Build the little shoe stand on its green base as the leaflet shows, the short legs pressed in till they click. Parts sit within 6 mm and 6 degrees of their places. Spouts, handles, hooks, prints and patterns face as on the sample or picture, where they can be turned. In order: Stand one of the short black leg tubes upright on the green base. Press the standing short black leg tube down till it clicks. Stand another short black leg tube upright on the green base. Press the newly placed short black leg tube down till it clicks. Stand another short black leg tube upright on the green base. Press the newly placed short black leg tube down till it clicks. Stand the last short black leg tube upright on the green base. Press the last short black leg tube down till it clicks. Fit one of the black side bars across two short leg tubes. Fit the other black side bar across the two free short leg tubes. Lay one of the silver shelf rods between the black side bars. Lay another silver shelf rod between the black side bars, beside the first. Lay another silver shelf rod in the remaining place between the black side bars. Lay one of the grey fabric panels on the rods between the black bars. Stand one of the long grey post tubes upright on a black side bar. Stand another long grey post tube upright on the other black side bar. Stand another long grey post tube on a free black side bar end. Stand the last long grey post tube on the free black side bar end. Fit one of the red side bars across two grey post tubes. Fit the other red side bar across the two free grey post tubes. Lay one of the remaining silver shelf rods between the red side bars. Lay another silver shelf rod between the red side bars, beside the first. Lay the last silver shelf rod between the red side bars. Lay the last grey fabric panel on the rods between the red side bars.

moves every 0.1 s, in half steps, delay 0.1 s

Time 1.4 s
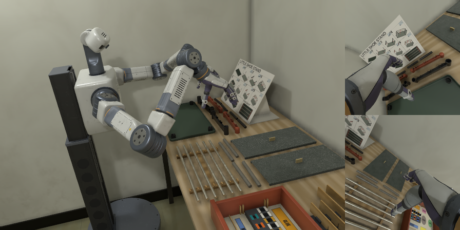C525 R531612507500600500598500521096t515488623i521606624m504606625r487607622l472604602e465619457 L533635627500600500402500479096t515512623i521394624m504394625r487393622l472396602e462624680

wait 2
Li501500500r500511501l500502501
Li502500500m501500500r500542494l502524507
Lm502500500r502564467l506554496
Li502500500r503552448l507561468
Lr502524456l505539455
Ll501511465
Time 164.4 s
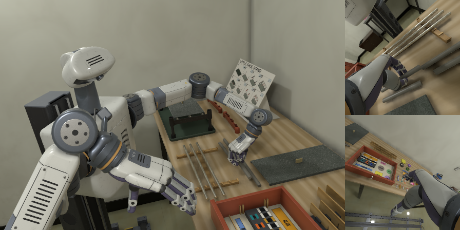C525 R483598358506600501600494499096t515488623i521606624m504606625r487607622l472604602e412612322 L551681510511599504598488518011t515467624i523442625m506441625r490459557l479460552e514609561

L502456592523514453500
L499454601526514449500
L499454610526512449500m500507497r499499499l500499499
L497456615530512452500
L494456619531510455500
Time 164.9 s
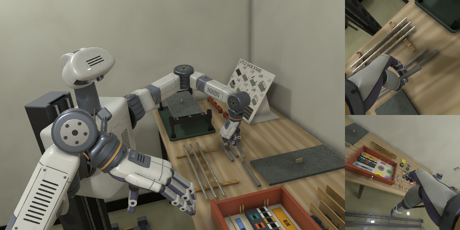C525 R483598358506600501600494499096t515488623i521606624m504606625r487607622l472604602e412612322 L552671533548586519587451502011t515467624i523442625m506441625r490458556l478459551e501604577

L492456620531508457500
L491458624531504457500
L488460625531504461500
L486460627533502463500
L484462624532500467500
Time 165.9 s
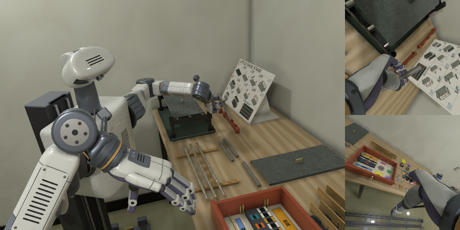C525 R483598358506600501600494499096t515488623i521606624m504606625r487607622l472604602e412611322 L546648595585525546546421459011t515467624i523442625m506441625r490458556l478458551e450621599

L472466625531496484500e418514496
L469466626532496488500e425510494
L467468626534496491500e434506492
L464470625533498494500e440492492
L462472624534498499500e445464495
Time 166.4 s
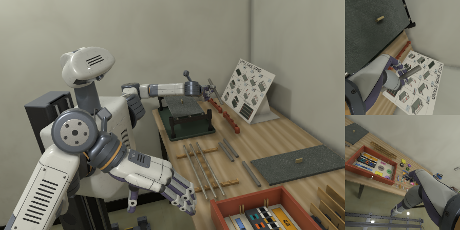C525 R483598358506600501600494499096t515488623i521606624m504606625r487607622l472604602e412612322 L538639626586502552539431439011t515467624i523442625m506441625r490458556l478458551e430625598

L459472626533498501500e459446497
L455472627534500505500e462446496
L453472624533500507500e472446496
L450474623534502511500e478460498
L448476622535504516500e488460497
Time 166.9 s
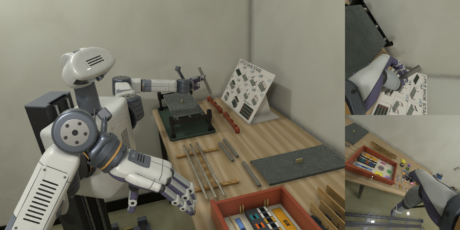C525 R483598358506600501600494499096t515488623i521606624m504606625r487607622l472604602e412612322 L526632657586490551541452422011t515467624i523442625m506441625r490458556l478458551e419614596

L444480621535506522500e492468498
Re500500500 L440484620534506526500
L440490612534508528500
L446496597529510529500
L459504574524510525500
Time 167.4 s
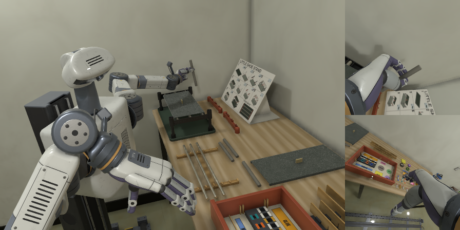C525 R483598358506600501600494499096t515488623i521606624m504606625r487607622l472604602e412612322 L511627687591496542541489409011t515467624i523442625m506441625r490458556l478458551e416610595

L469514552516506519500
L481516530509504513500
L492510512
hold
hold
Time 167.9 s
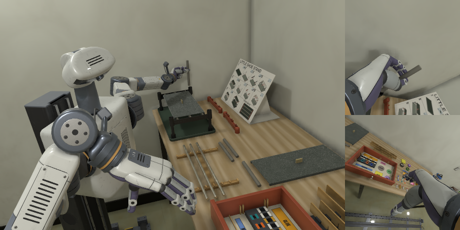C525 R483598358506600501600494499096t515488623i521606624m504606625r487607622l472604602e412612322 L507630694592502538538500408011t515467624i523442625m506441625r490458556l478458551e417614595

L500500500
hold
L504506501499498498500
L506512502
L506516502499500498500
L502516501
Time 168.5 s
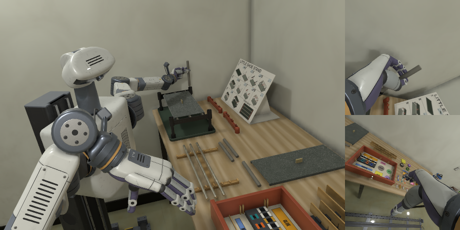C525 R483598358506600501600494499096t515488623i521606624m504606625r487607622l472604602e412612322 L507631694592501539539499408011t515467624i523442625m506441624r490458556l478458551e418615596

L501514498
L500510500
hold
L500502500
hold
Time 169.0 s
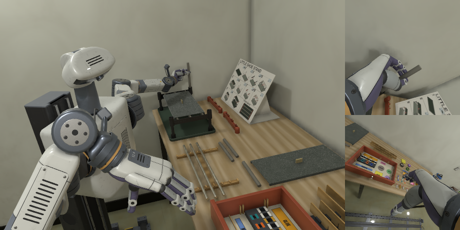C525 R483598358506600501600494499096t515488623i521606624m504606625r487607622l472604602e412612322 L507634694592501539539499408011t515467624i523442625m506441625r490458556l478458551e418617596

hold
L500510500t502480493i499510497m500509496l500500501
L500518500t504466484i497517493m499516491r500500501
L502526501t505458476i496523489m499521488
L502532501t504458476r500499500e502530499
L503538503i496524488e501532496
